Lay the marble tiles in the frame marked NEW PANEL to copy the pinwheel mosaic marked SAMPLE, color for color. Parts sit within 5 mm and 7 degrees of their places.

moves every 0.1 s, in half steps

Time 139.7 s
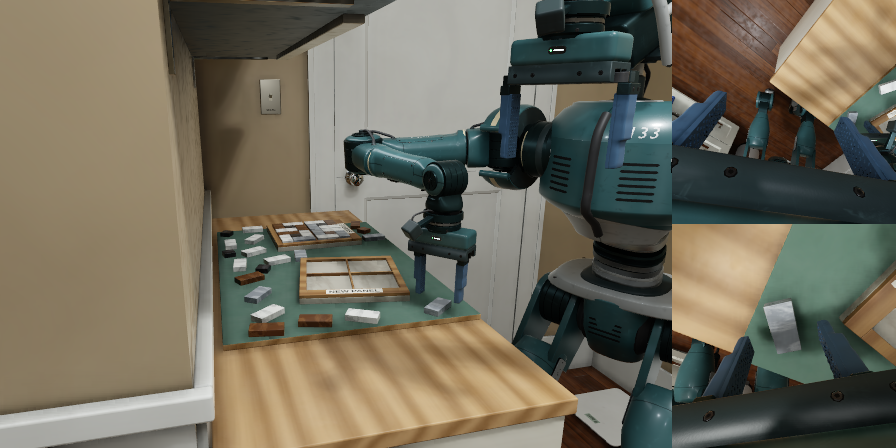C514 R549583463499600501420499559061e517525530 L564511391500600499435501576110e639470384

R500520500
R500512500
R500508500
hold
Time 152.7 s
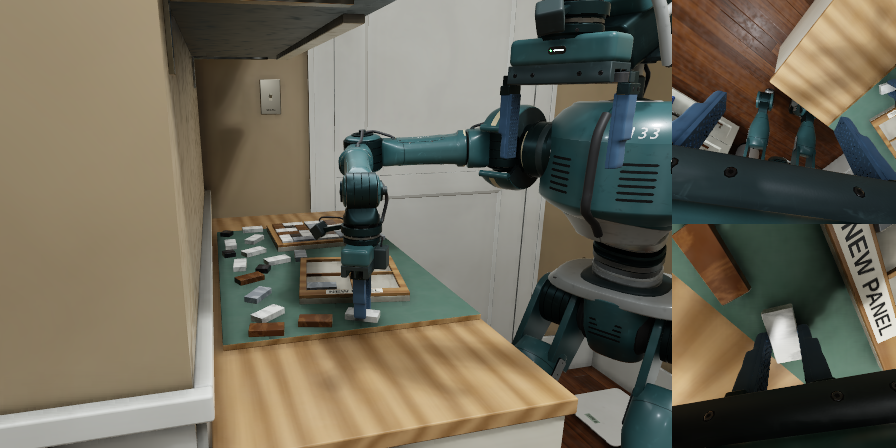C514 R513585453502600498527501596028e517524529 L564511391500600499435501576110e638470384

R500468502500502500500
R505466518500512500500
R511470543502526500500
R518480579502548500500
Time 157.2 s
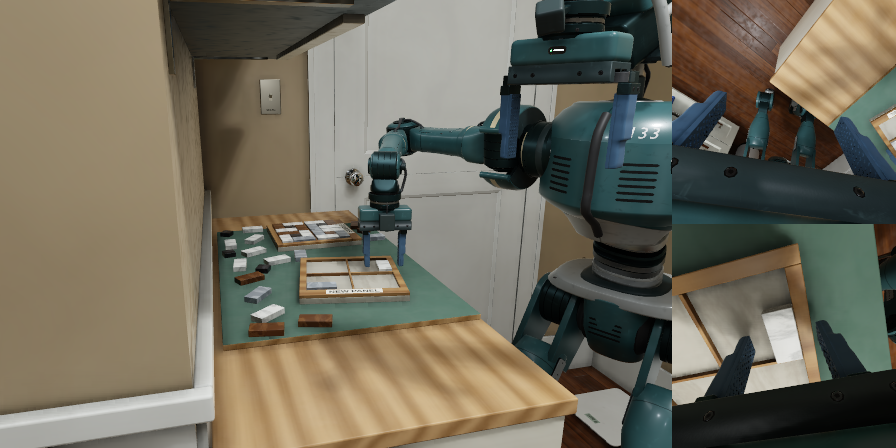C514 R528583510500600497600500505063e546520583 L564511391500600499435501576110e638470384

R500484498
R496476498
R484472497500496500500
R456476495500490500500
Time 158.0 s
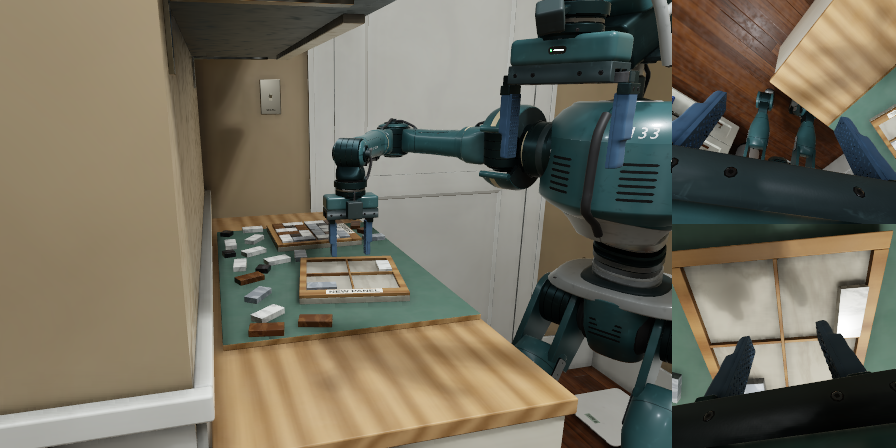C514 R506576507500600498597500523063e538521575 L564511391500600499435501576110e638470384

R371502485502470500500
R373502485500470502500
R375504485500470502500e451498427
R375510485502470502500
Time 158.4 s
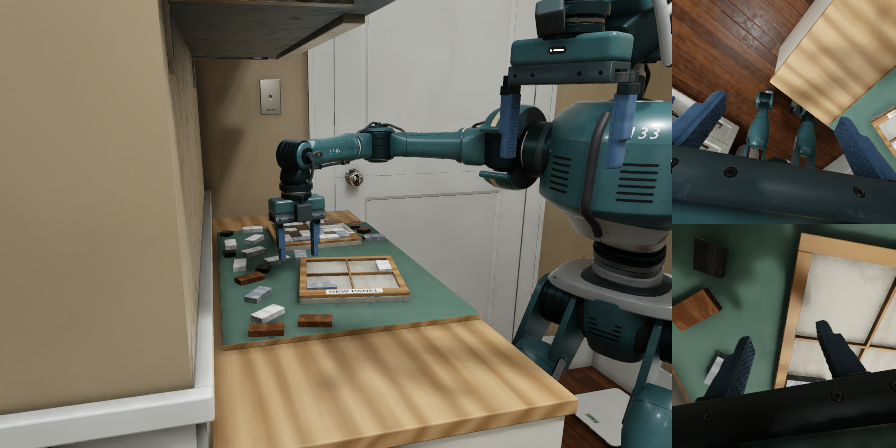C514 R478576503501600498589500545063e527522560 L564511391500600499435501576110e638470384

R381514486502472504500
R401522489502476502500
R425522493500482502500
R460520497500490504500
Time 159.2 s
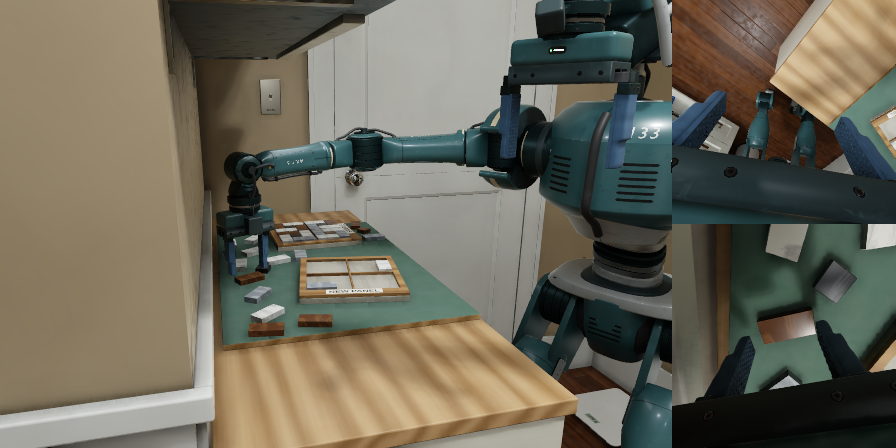C514 R455582500500600499579501561063e519524539 L564511391500600499435501576110e638470384

hold
R500502502500500500512
R502506506
R502510506
R500514504
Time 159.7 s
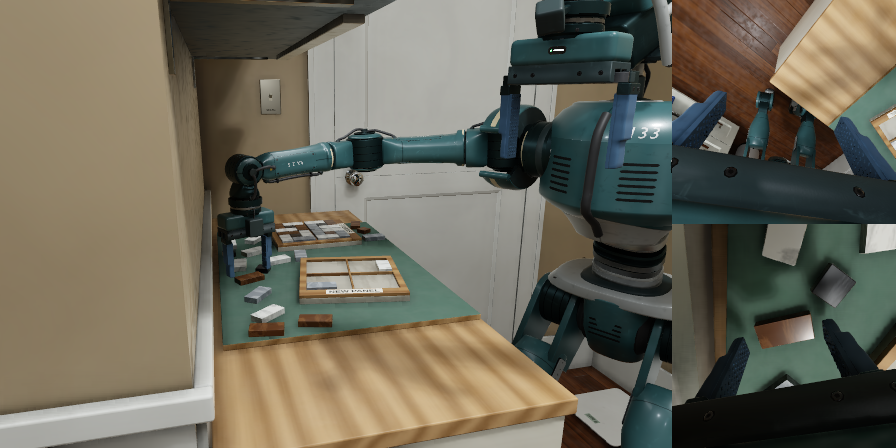C514 R455583500500600499579501561075e519524540 L564511391500600499435501576110e638470384

R500516500
R502514500
R500510500
R500506500
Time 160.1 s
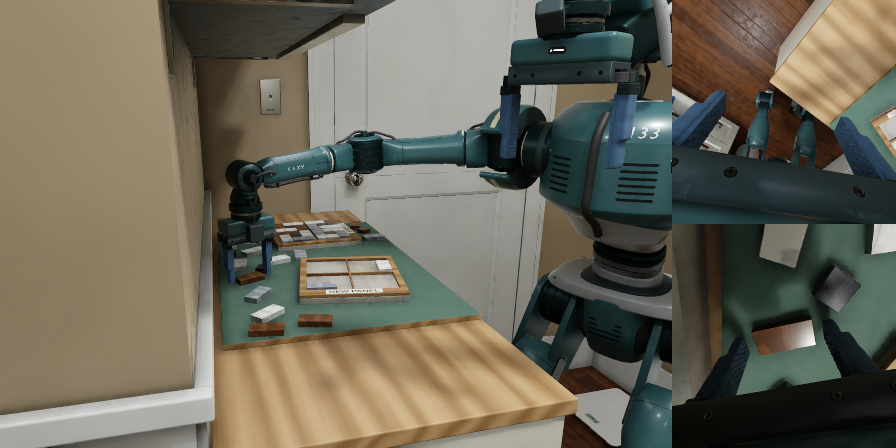C514 R455586500500600499579501561075e519526540 L564511391500600499435501576110e638470384

hold
hold
hold
R500500500500500500477
hold
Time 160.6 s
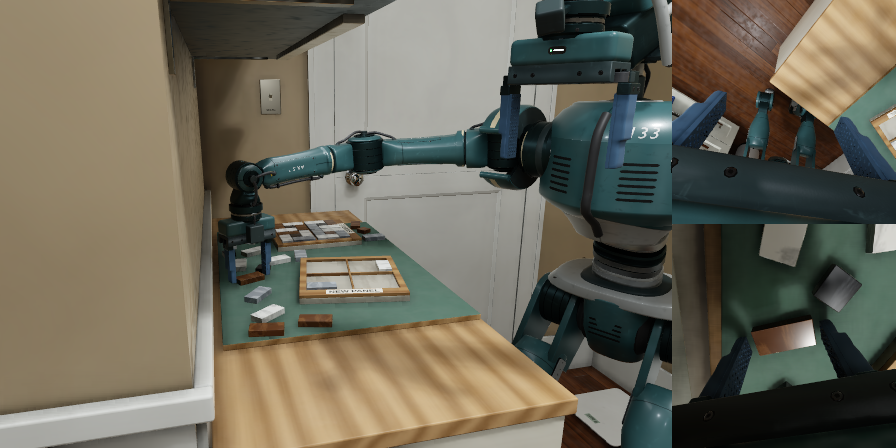C514 R455586500500600499579501561065e519526540 L564511391500600499435501576110e638470384

hold
hold
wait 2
R500496500500500500493
R500488500500500500504
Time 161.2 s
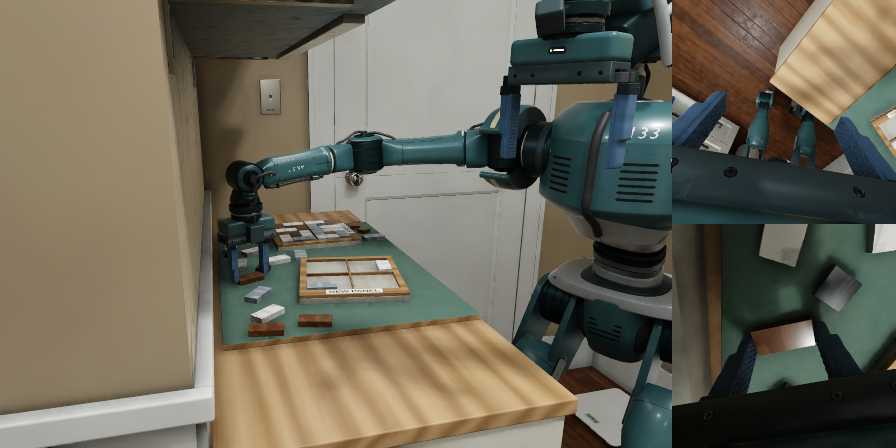C514 R455586500500600499579501561058e519526540 L564511391500600499435501576110e638470384

R500476500
R502466500
R514464501500504500500
R536472503500510500500
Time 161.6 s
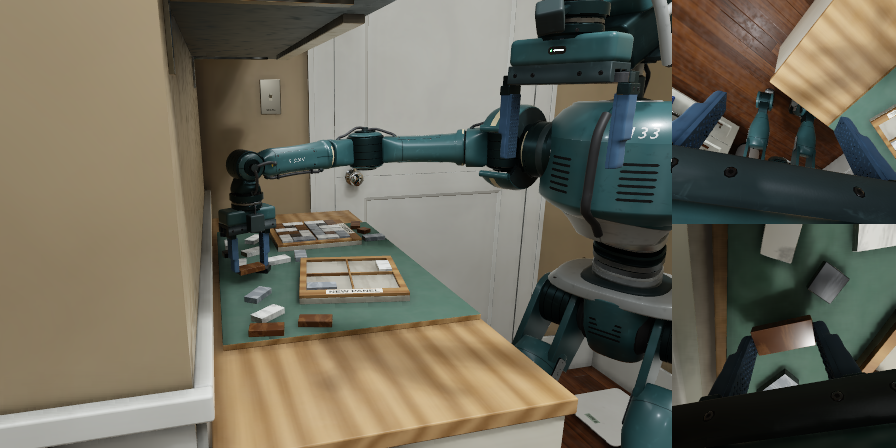C514 R456580500500600499580501560058e519523542 L564511391500600499435501576110e638470384

R567480505500518500500
R595490505500526498500
R615498508500532498500
R627502509500536498500
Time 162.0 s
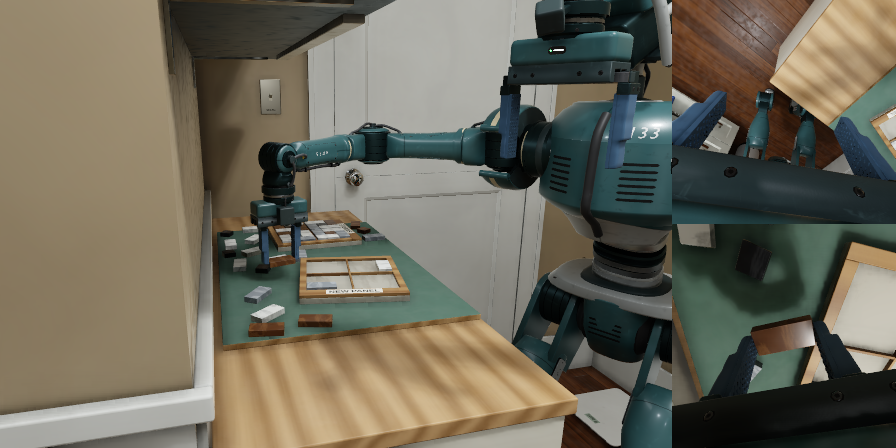C514 R475577502499600500589501545058e526522558 L564511391500600499435501576110e638470384

R629500509498538498500
R629500509498538498500
R625500507500534498500
R613502506500532496500
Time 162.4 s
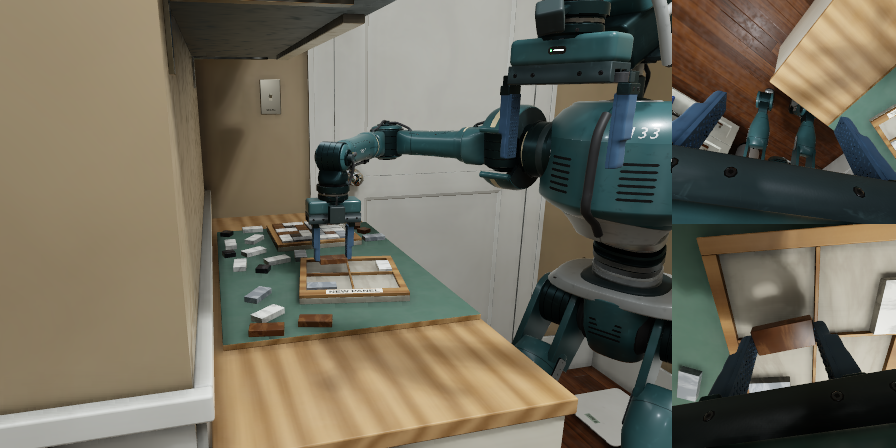C514 R503577505499600499598502519058e535521573 L564511391500600499435501576110e638470384

R587504506500526496500
R554506504500516498500
R528506502
R510506499500502498500
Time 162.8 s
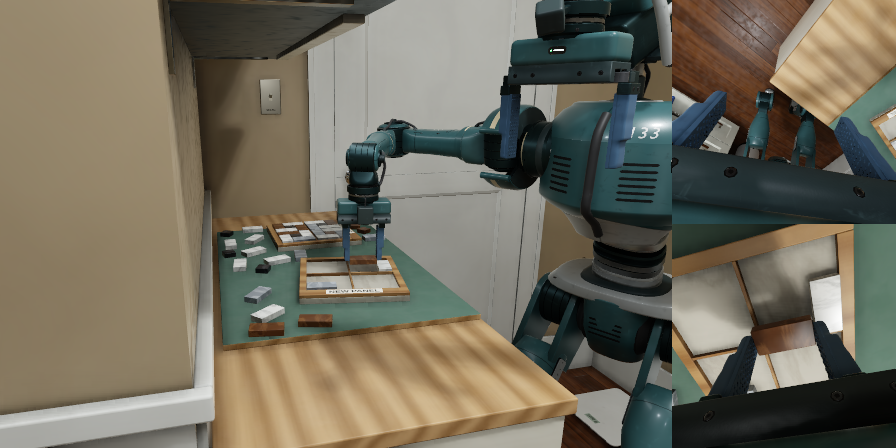C514 R516578506500600499600500506058e539521577 L564511391500600499435501576110e638470384

hold
hold
R500500500
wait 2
R500502500
R500506500
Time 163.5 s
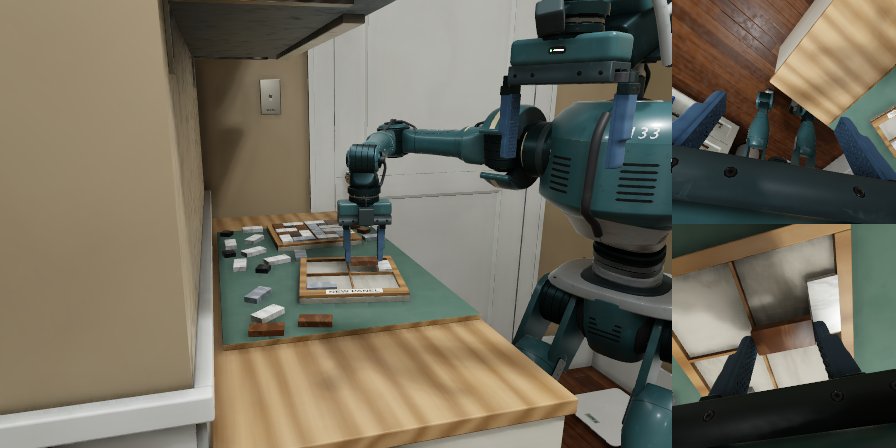C514 R516579506500600499600500505058e539521577 L564511391500600499435501576110e638470384

R500510500
R500510500
R502510500
R502510500
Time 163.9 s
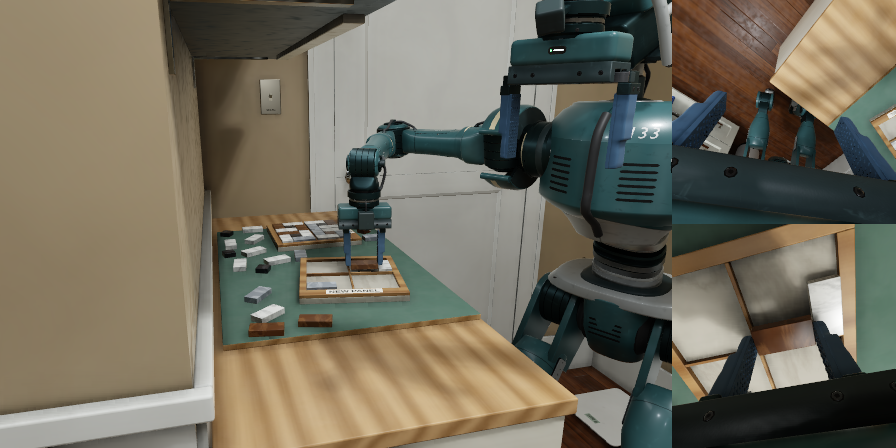C514 R517581506500600499600500505058e539521577 L564511391500600499435501576110e638470384

R500506498
R498502498
hold
hold
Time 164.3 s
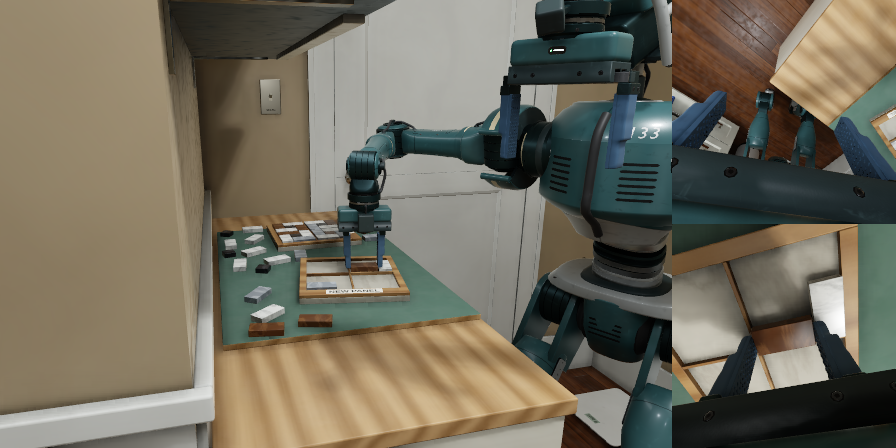C514 R516582505500600499600500505058e539521577 L564511391500600499435501576110e638470384

R500500500500500502516
hold
R500500500500500500500
hold
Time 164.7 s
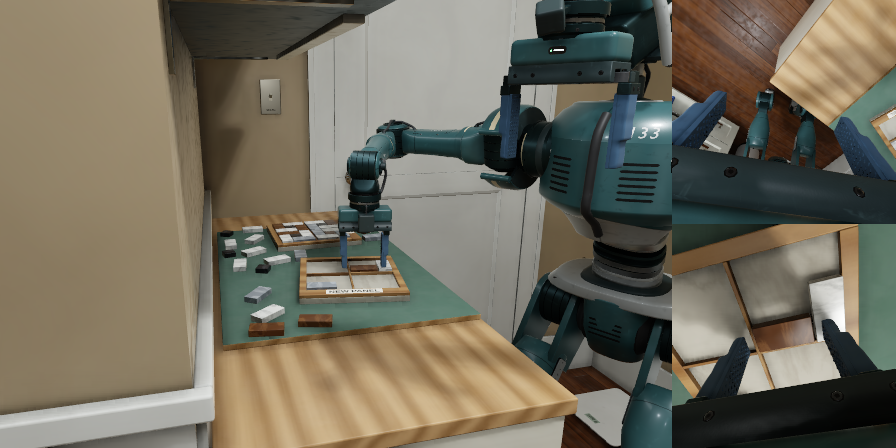C514 R516582505500600499600500505074e539521577 L564511391500600499435501576110e638470384

hold
R500496500
R500490500
R500484500500502500500
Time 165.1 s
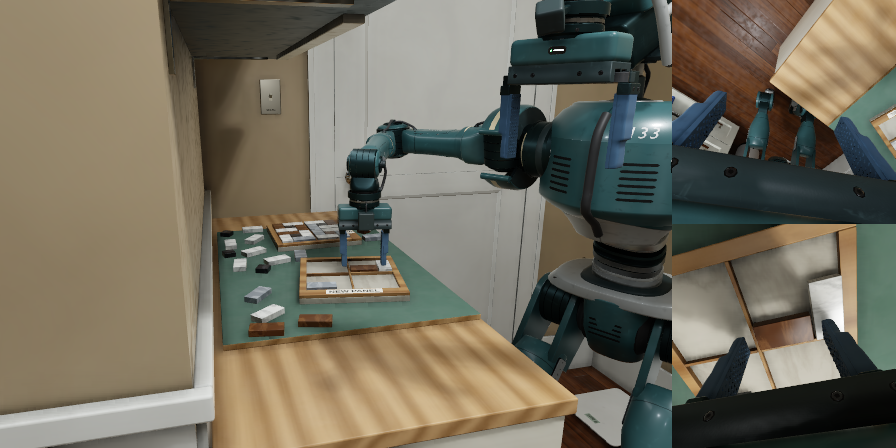C514 R516581505500600499600500505074e539521577 L564511391500600499435501576110e638470384

R496478502500504500500
R483478515500518500500
R466482532500540500500
R445488550500560500500
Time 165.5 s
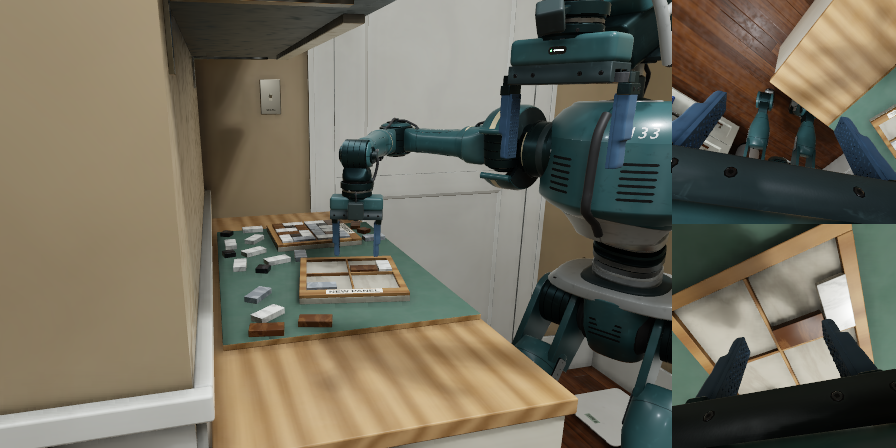C514 R511576510500600499599500484074e541520579 L564511391500600499435501576110e638470384

R430494561500578500500
R423500570502588500500
R421502572502590500500
R421504574500592500500
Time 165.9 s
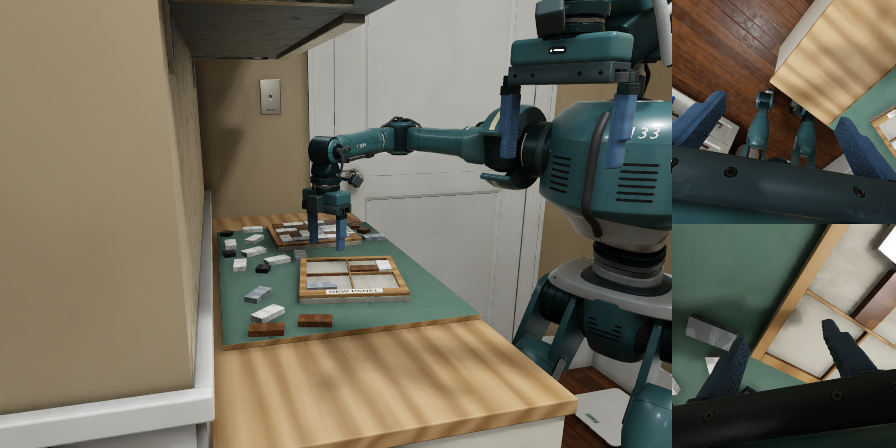C514 R494576525500600499568499427074e543520581 L564511391500600499435501576110e638470384

R421508572500590502500
R430514563502580502500
R445518550502562500500
R462516533500542502500
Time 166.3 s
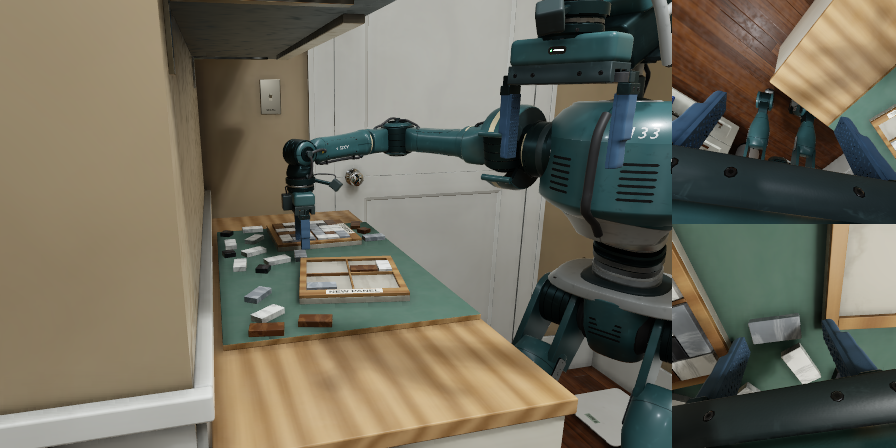C514 R480579538501600499519499402074e542520580 L564511391500600499435501576110e638470384

R481514515500520502500
R494508504
hold
R500500500500500500500
hold
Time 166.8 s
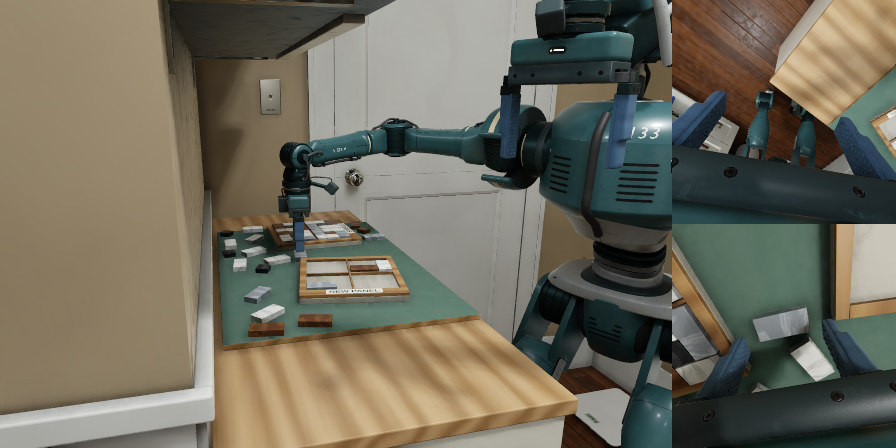C514 R479580539500600499513499401074e541520579 L564511391500600499435501576110e638470384

hold
R502506500
R504512502
R504518504
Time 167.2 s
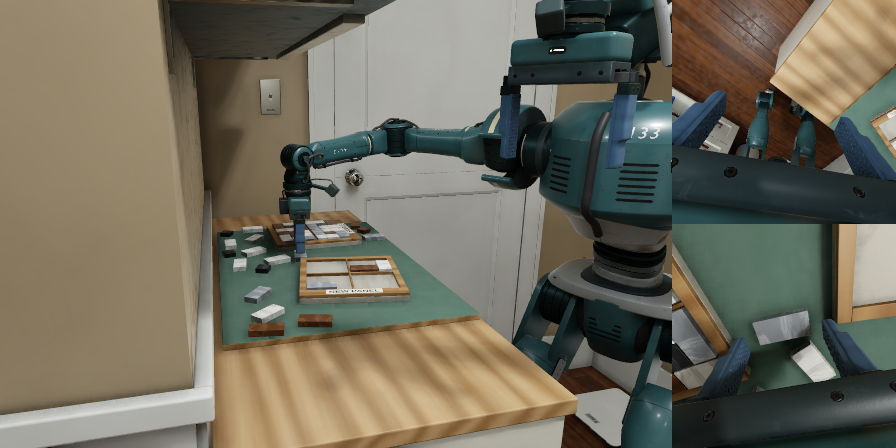C514 R479582539500600499514499401074e542520579 L564511391500600499435501576110e638470384

R504524502
R502522500
R500514500
hold
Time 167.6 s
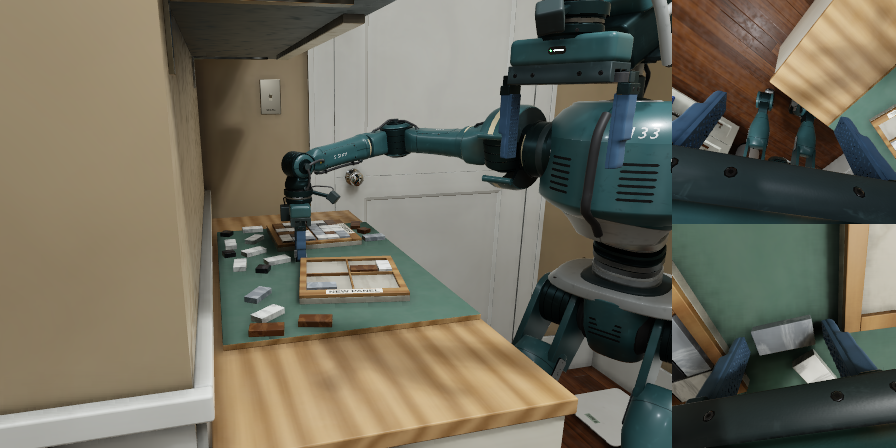C514 R479586539500600499514499401074e542521579 L564511391500600499435501576110e638470384

R500502500
hold
hold
R500500500500500500478
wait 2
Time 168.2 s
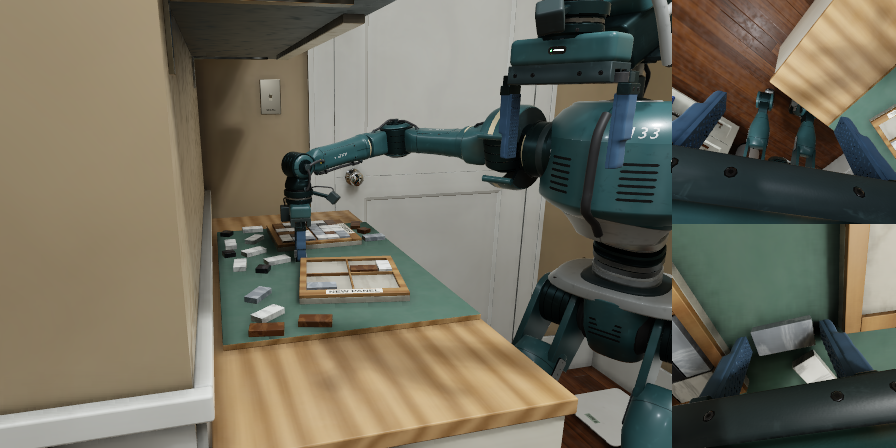C514 R479586539500600499514499401065e542521579 L564511391500600499435501576110e638470384

hold
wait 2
R500500500500500500493
R500494500500500500504
R500486500
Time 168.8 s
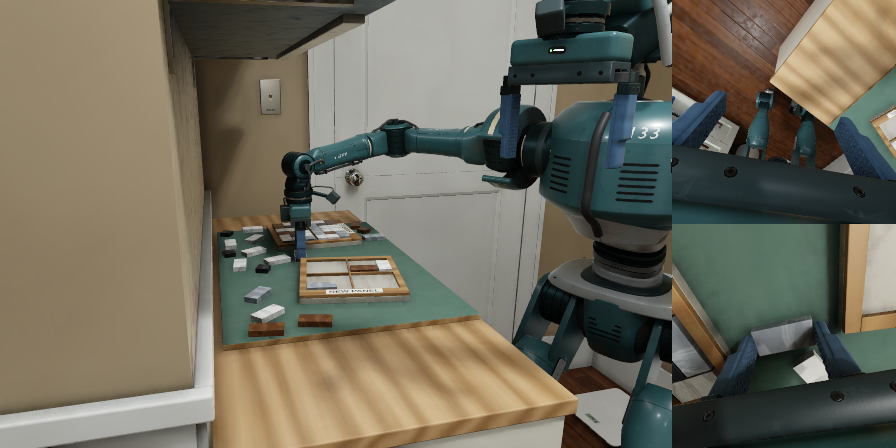C514 R479586539500600499514499401058e542521579 L564511391500600499435501576110e638470384

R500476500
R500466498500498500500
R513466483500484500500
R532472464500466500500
